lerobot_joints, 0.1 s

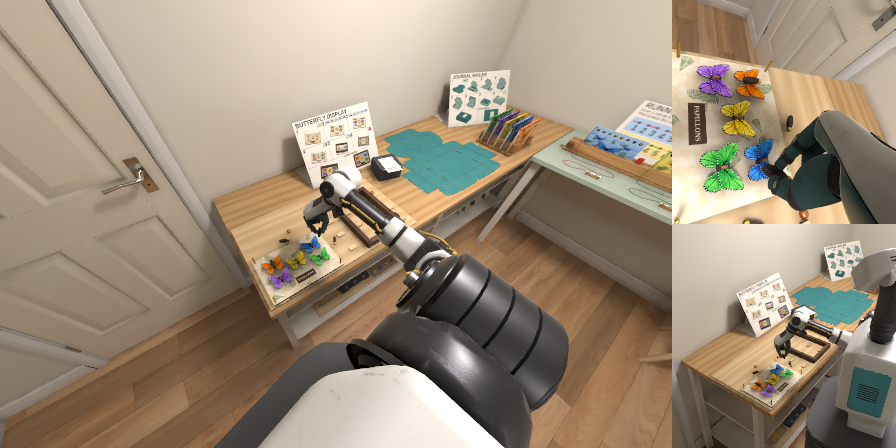R joints 10 41 97 61 -79 -34, 445 -386 122, -8 -4 -100, 76 64 -9, 1, tips 16 35 125, 16 57 126, 6 45 63, -10 42 56, -22 41 51. Torso joints 439. Base. Head -46 49. Camera 46 -62 739, 46 -47 -75, -72 -70 0
{"j1.pos": 9.6, "j2.pos": 41.3, "j3.pos": 97.0, "j4.pos": 61.2, "j5.pos": -79.0, "j6.pos": -34.3, "grip.pos": 1, "thumb_x.pos": 15.6, "thumb_y.pos": 35.4, "thumb_z.pos": 124.7, "index_x.pos": 16.2, "index_y.pos": 57.5, "index_z.pos": 126.4, "middle_x.pos": 6.3, "middle_y.pos": 44.8, "middle_z.pos": 63.0, "ring_x.pos": -9.8, "ring_y.pos": 42.5, "ring_z.pos": 55.8, "little_x.pos": -21.9, "little_y.pos": 41.4, "little_z.pos": 51.1, "t1.pos": 438.6, "forward.pos": 0.0, "left.pos": 0.0, "turn_left.pos": 0.0, "pan.pos": -45.8, "tilt.pos": 48.6}

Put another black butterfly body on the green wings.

{"j1.pos": 11.1, "j2.pos": 39.9, "j3.pos": 94.1, "j4.pos": 66.8, "j5.pos": -83.4, "j6.pos": -48.6, "grip.pos": 0, "thumb_x.pos": 16.1, "thumb_y.pos": 45.2, "thumb_z.pos": 121.9, "index_x.pos": 17.7, "index_y.pos": 46.9, "index_z.pos": 123.1, "middle_x.pos": 6.3, "middle_y.pos": 44.8, "middle_z.pos": 62.9, "ring_x.pos": -9.9, "ring_y.pos": 42.7, "ring_z.pos": 55.5, "little_x.pos": -21.5, "little_y.pos": 41.4, "little_z.pos": 51.1, "t1.pos": 438.5, "forward.pos": 0.0, "left.pos": 0.0, "turn_left.pos": 0.0, "pan.pos": -45.8, "tilt.pos": 48.6}
